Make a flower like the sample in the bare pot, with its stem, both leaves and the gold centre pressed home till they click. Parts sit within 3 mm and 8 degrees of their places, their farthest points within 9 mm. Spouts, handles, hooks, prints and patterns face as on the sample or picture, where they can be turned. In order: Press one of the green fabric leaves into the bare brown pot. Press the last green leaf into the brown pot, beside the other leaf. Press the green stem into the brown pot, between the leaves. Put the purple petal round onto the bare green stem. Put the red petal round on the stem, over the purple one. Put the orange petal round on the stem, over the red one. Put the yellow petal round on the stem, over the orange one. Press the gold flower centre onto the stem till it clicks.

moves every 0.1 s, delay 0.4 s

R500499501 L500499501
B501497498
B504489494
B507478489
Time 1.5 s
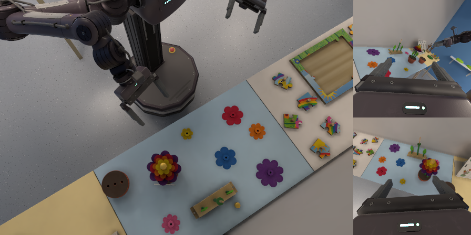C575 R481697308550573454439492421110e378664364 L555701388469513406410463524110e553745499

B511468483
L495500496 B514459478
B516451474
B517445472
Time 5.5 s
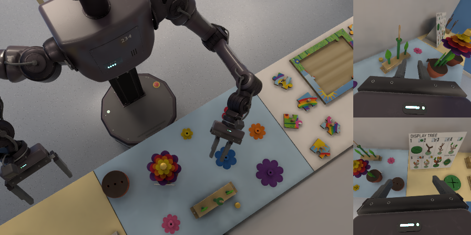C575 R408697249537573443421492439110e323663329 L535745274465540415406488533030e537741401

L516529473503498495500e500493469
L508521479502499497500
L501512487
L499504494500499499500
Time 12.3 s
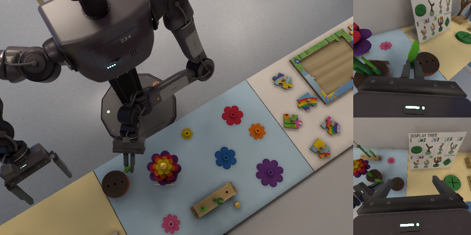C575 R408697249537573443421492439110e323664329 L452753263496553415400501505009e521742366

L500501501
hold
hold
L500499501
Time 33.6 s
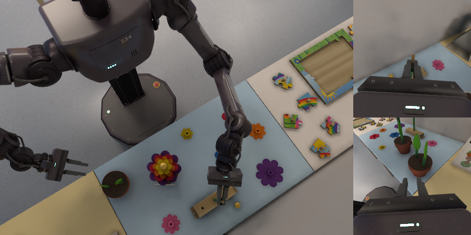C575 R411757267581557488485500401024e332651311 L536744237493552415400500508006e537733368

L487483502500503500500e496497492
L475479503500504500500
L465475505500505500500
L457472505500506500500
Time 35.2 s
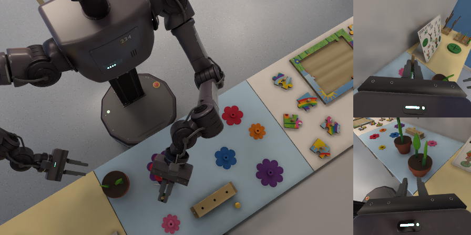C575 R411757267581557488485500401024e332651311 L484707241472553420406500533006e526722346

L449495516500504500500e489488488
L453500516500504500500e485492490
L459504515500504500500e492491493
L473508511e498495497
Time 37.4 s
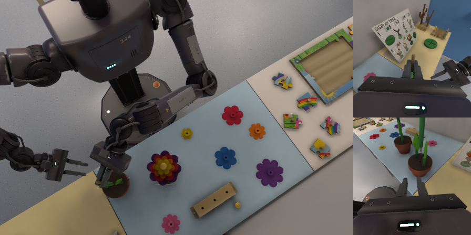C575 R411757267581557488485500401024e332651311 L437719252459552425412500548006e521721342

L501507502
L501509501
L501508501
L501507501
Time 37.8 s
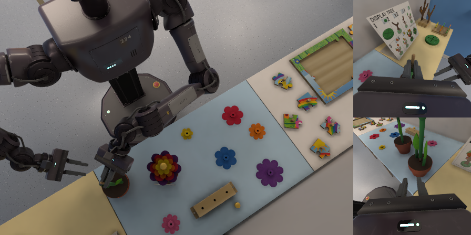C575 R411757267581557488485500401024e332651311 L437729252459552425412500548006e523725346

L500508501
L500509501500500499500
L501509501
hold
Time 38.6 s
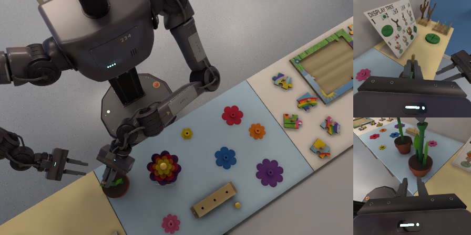C575 R411757267581557488485500401024e332651311 L437733252459552425412500548006e524726348

L501500500
L501498501
hold
hold
L501497501500500500513
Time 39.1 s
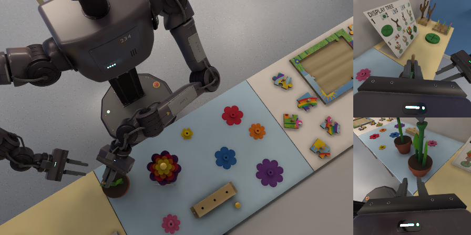C575 R411758267581557488485500401024e332652311 L437733252459552425412500548006e524726347

hold
hold
hold
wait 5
L500500502
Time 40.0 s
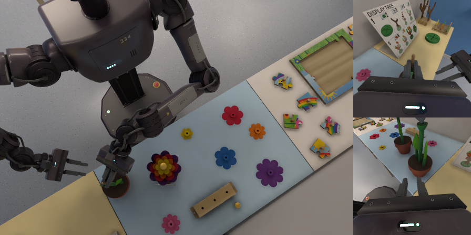C575 R411757267581557488485500401024e332651311 L436733252459552425412500548006e524726347

L501499503
L504494509
L508489515
L511485519
L515483522500499500525
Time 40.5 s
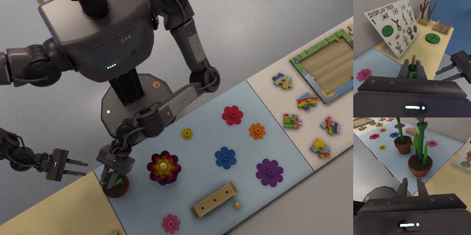C575 R412757267581558488485500401024e332651311 L437732252459552425412500548019e524726347

L524483526500497500500e511503511
L533484529500496500500e515503515
L541485530501495499500e520499516
L545486531501494499500
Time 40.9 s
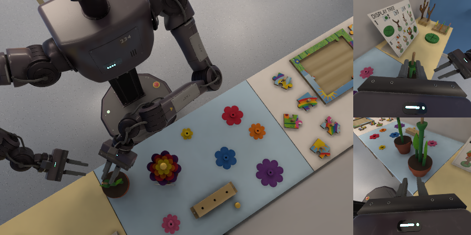C575 R411757267581557488485500401024e332651311 L440729257459552425412500548019e526726349

L548489529501493500500e531487522
L551493526501492500500e542474528
L555498520502491499500e542472535
L557503515502490499500e531483541
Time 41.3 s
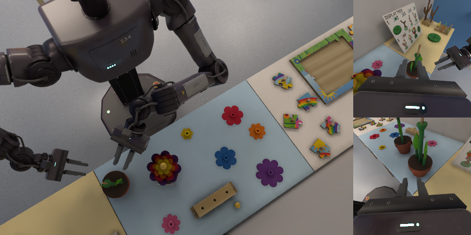C575 R411757267581557488485500401024e332651311 L453722269463553423410500543033e533727355

L557509509501489500500e520495544
R500500501 L556513504501488500500e513501542
L556516500501489500500e506505540
L555519498501489500500
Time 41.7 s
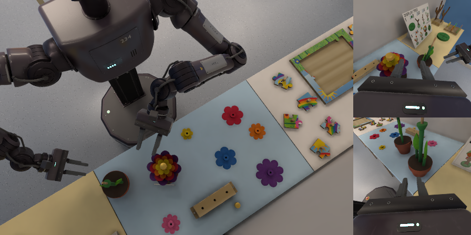C575 R411757267581557488485500401024e332651311 L475719280473554420405500532044e550718368

L554521497500490500500
L554520496499492500500
L554521496499493499500
L553522495499493499500
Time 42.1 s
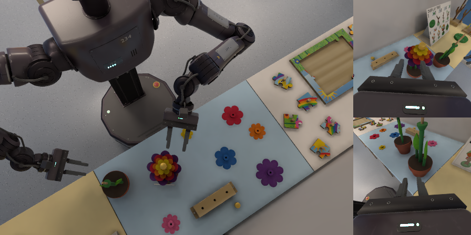C575 R411757267581557488485500401024e332651311 L500724282487556418401500516044e556718388

L552522495499494500500
L552523494498495500500
L551523494498495500500
L550523494499495500500
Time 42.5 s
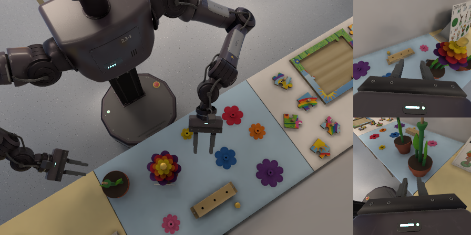C575 R411757267581557488485500401024e332651311 L524734279498556417400500503044e557717403

L551523494499495500500
L550523494498495500500
L550524494498494500500
L550524493499494500500
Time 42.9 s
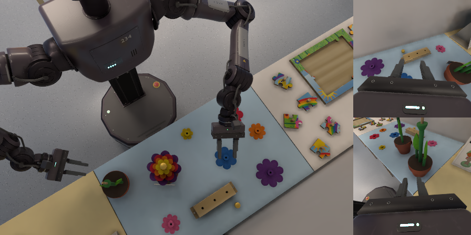C575 R412757267581557488485500401024e332652311 L547744276504554416400500495044e557716410

L549524493499495499500
L548526493499495499500
L543527492499495500500
L536528492500496500500
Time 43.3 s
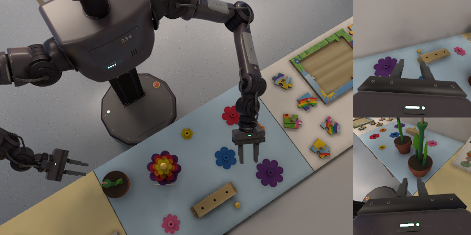C575 R412757267581558488485500401024e332651311 L566753274510553416401500488044e556718408

L523523493500497500500
L510516496
L503508498
L501502500
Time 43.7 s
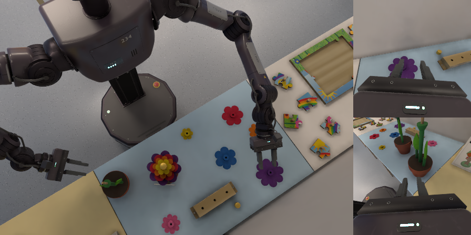C575 R412757267581558488485500401024e332651311 L590767270517552416402500480044e555721400

hold
hold
L500500501
hold
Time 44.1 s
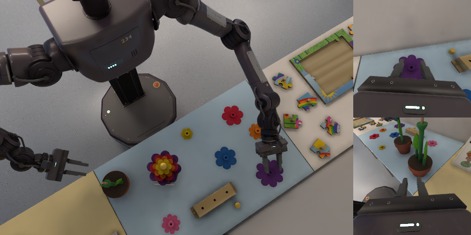C575 R412757267581558488485500401024e332651311 L597774267519552417403500477044e553723393

hold
hold
hold
hold
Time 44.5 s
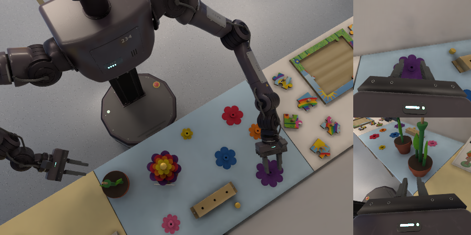C575 R412757267581558488485500401024e332651311 L597775267519552417403500477044e553723393

L499499501
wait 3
L500505499
L500511497
L500515496
L501514496
L501511497
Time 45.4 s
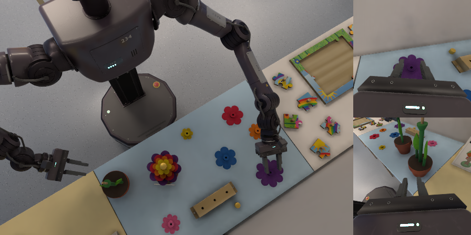C575 R412757267581558488485500401024e332651311 L597775267520552417403500477044e553723393

L500506499
hold
L500500501
L500500501500500500460
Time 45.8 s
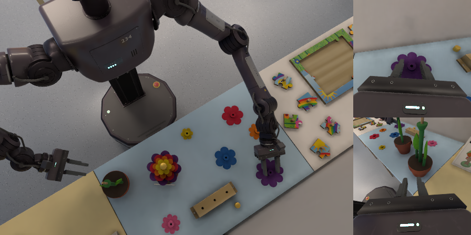C575 R412757267581558488485500401024e332651311 L597781265519552417403500477044e552725389

L500499501500500500460
L499499501500500500460
hold
hold
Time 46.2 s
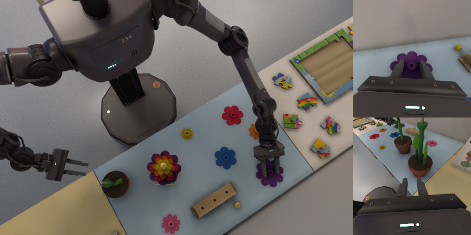C575 R412757267581557488485500401024e332651311 L597783265519552417403500477044e551725388

L500499501500500500468
hold
hold
L500498501
L500493501
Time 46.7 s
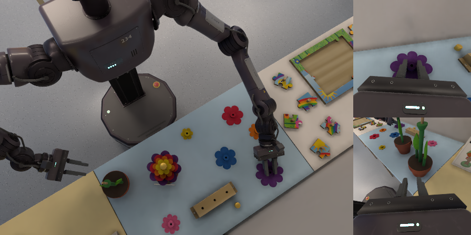C575 R412757267581558488485500401024e332651311 L597783264519552417403500477025e551725388

L499487501
L496486501
L491486500
L481481497499501500500
L472475495
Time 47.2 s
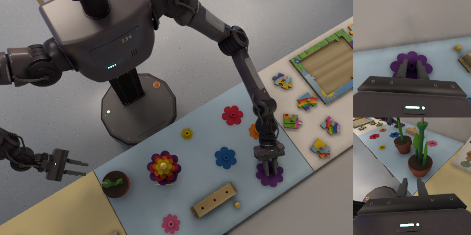C575 R412757267581558488485500401024e332651311 L597782264519552417403500477024e551725388

L464470495500501500500
L459467494500502500500e500501505
L458466493500502500500
L457467492500502500500
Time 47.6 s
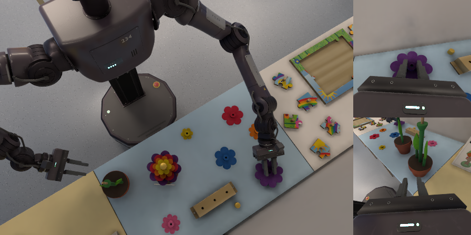C575 R412757267581558488485500401024e332651311 L593775264519552416403500478024e553724391

L457466492500503500500
L457467493500503500500
L457466493499503500500
L457466493499503500500
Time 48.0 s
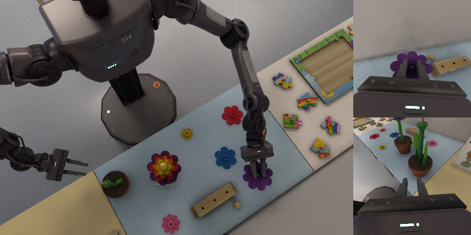C575 R411757267581557488485500401024e332651311 L576761261517552416402500480024e553724395

L457466493500503500500
L456466492500504500500
L457466492500504500500
L457467493500504500500e492500472
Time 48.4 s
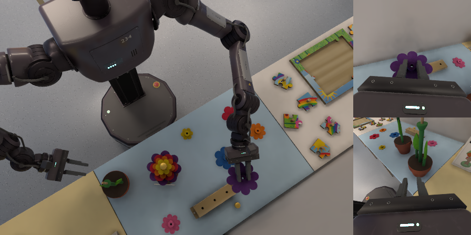C575 R412757267581558488485500401024e332651311 L559749257515551416401500483024e553723392

L457467494499505500500e490499470
L456467494499506501500
L455468494500506501500
L453470495500507500500
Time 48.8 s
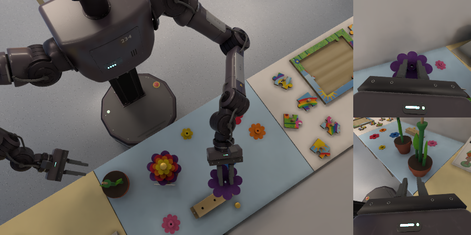C575 R411758267581557488485500401024e332651311 L538732253510551415401500489024e552722383

L450475497500508500500
L448480498500508500500
L447485500500509500500e481497473
L445489502500510500500
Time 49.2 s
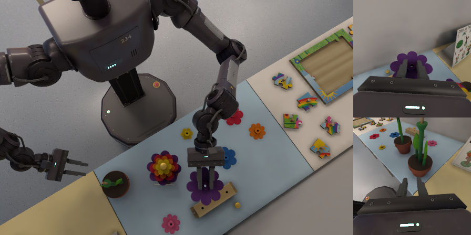C575 R411758267581557488485500401024e332651311 L521720250504550414400500496024e548721369

L444493504500510500500
L445497505500510500500
L444501506500511501500
L444503507500511501500e479503485
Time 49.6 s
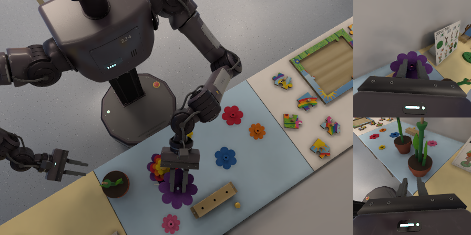C575 R411758267581557488485500401024e332651311 L498710248494550414400500507024e541718356

L445505507500511500500e477503485
L446507507500511500500e477502487
L448508507500510500500
L455509507500509500500
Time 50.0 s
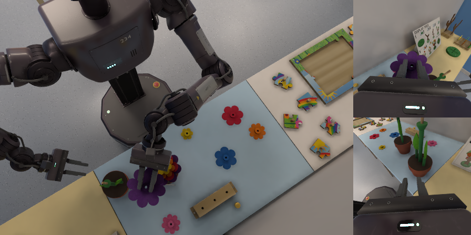C575 R411758267581557488485500401024e332651311 L470708249479551416403500525024e533717347

L469509506500507500500
L483508505500504500500
L493505503
L498502502
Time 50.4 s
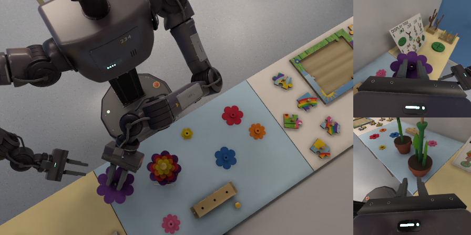C575 R411757267581557488485500401024e332651311 L446711251466551421408500540024e524718341

hold
hold
L500499502
hold
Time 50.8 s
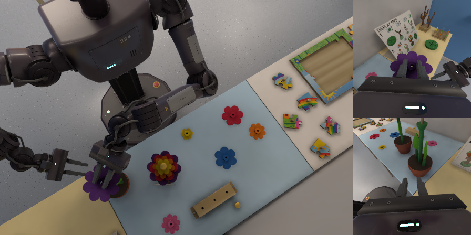C575 R411758267581557488485500401024e332651311 L437715252461551424411500546024e521719340

hold
hold
hold
L501499502
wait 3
L501500501
L501503501
L501505501
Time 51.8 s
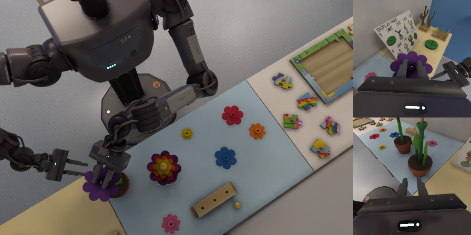C575 R411758267581557488485500401024e332651311 L437715252461551424411500546024e521719340

L501505501
L500504502
L500504502
L500504501
L501504501
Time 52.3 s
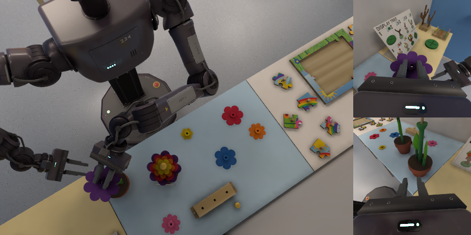C575 R411758267581557488485500401024e332651311 L437717252461551424411500546024e521719341

L501503502
hold
L501500501
hold
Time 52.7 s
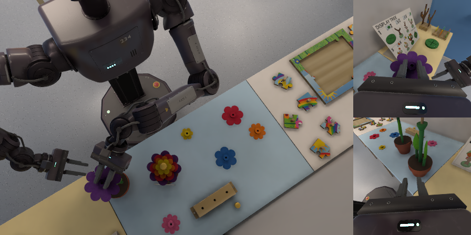C575 R411757267581557488485500401024e332651311 L437719252461551424411500546024e522720342

hold
L501504501
L501509501
L501511502
L501511502
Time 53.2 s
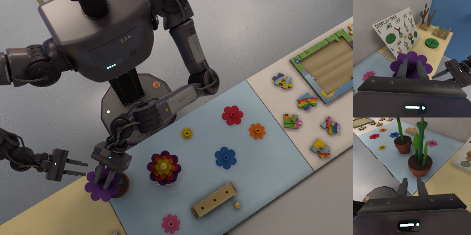C575 R411758267581557488485500401024e332651311 L437720252461551424411500546024e522721342

L501511501e500506504
L501512501
L501512502
L501511502
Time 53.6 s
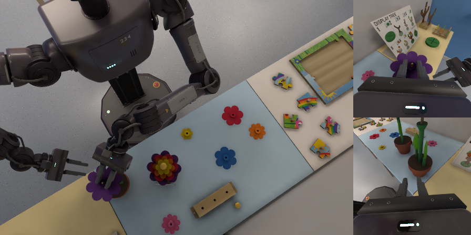C575 R411758267581557488485500401024e332651311 L437724252461551424411500546024e523722343

L501511501
L501510501
hold
L501501502
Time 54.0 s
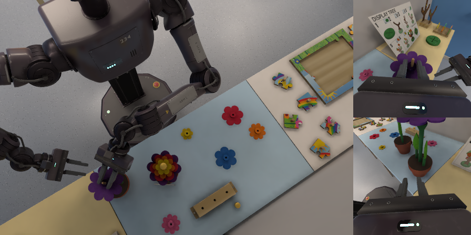C575 R411757267581557488485500401024e332651311 L437729252461551424411500546024e524724346

hold
hold
L501500501500500500513
hold
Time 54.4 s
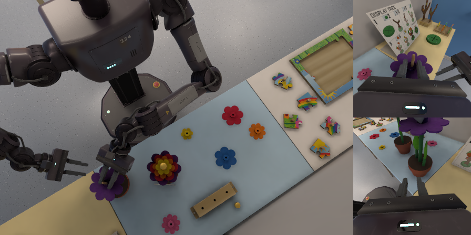C575 R411757267581557488485500401024e332651311 L437732252461551424411500546024e525725347

hold
hold
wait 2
L502496505
L505491511
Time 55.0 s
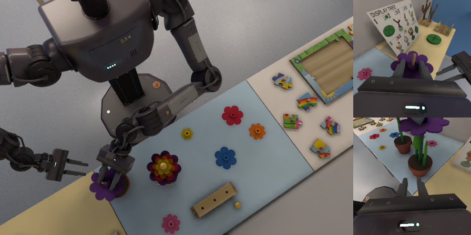C575 R412758267581557488485500401024e332651311 L437733252461551424411500546037e525725347

L507488515
L508488516
L511494518501500500507
L516503523
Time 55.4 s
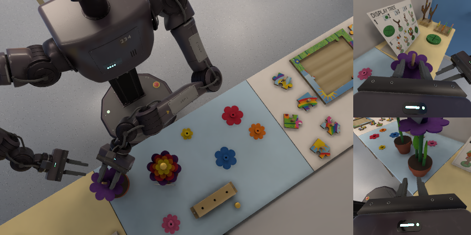C575 R411758267581557488485500401024e332651311 L437732253461551424411500546037e525725347

L522511528500499499500e518510526
L527518533500499499500e523511536
L530523535501499500500e527508544
L531526536501499500500e527505549
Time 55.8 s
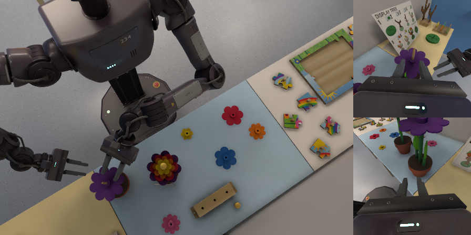C575 R411757267581557488485500401024e332651311 L442728260461552424411500546037e529725350

L531526535501499499500
L532525534
L534524532500498500500
L537523531501497500500
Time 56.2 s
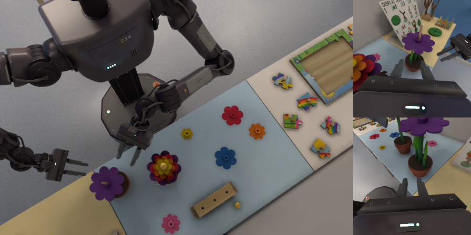C575 R412757267581557488485500401024e332651311 L452736272462552424410500544044e539729366

L540520530501497500500
L542517528500497500500
L544515526500497499500
L547512523500496499500
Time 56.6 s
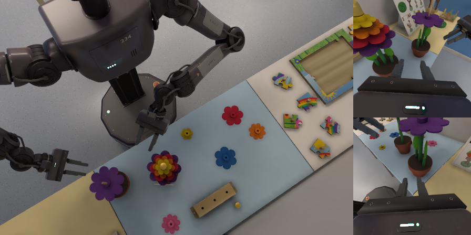C575 R411757267581557488485500401024e332651311 L468748289465554423409500542044e550728390

L549511522501494500500
L550510521501491500500
L550509521501489500500
L550508522501488500500
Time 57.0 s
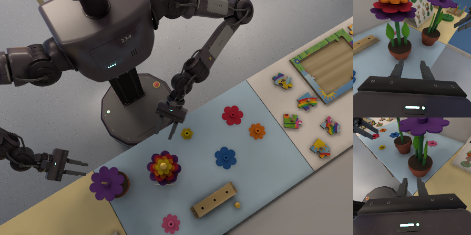C575 R411757267581557488485500401024e332652311 L487756301469555422407500538044e556716413

L550508522501486499500
L551509522501484499500
L551509522501484500500
L551508523501483500500
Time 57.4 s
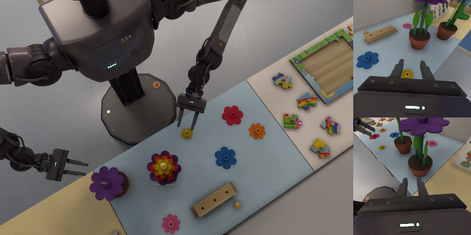C575 R412757267581557488485500401024e332652311 L509760310480556420403500524044e558699428

L551509522501482500500
L550511522502482500500
L549513520502483500500
L544516518501485500500
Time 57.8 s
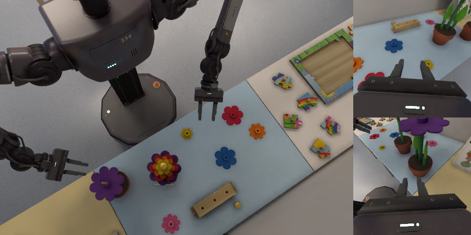C575 R412757267581557488485500401024e332652311 L531764319499557418400500501044e556684435

L533517513501489500500
L519514505501494500500
L509510501500497500500
L503505500
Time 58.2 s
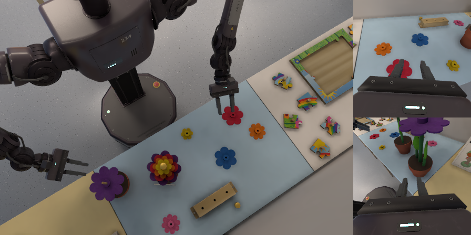C575 R412757267581558488485500401024e332652311 L553769328519559422403500476044e555677437

hold
hold
hold
hold
